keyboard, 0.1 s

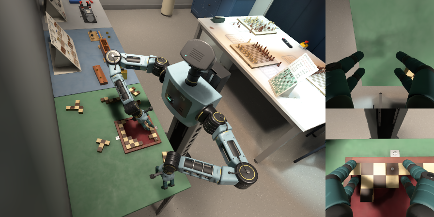R 94 1061 756, 50 84 23, 41 0 -91, 85, tips 19 -51 131, 19 51 131, -19 51 131, -19 -51 131. L 189 1010 366, 0 100 0, -40 0 91, 59, tips 19 38 131, 19 -37 131, -19 -38 131, -19 38 131. Base. Camera 1101, 14 76 63, 98 -18 0

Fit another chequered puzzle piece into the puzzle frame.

R> a1 r11 s1
